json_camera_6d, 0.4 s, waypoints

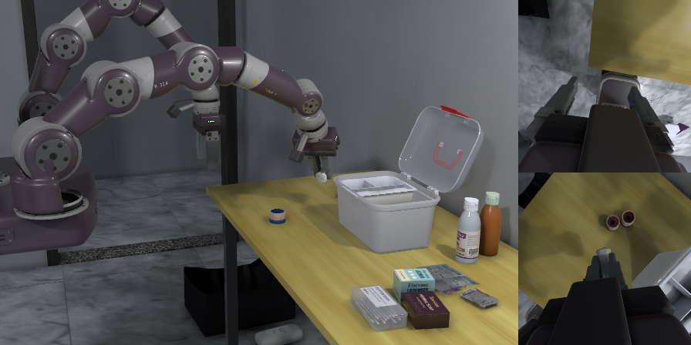R 152 -2 1576, 24 71 66, 93 3 -37, 17. L -132 -35 1709, 0 96 28, 31 27 -91, 94. Camera 1255, -1 -96 -28
{"right": {"position": [0.152, -0.002, 1.576], "rotation": [0.286, -0.705, 0.648, 0.927, 0.033, -0.373], "gripper": 0.017}, "left": {"position": [-0.132, -0.035, 1.709], "rotation": [0.950, -0.091, 0.300, 0.313, 0.265, -0.912], "gripper": 0.094}}

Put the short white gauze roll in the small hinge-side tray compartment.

{"right": {"position": [0.182, -0.036, 1.542], "rotation": [0.503, -0.705, 0.501, 0.780, 0.120, -0.614], "gripper": 0.020}, "left": {"position": [-0.132, -0.035, 1.710], "rotation": [0.950, -0.092, 0.299, 0.313, 0.266, -0.912], "gripper": 0.094}}
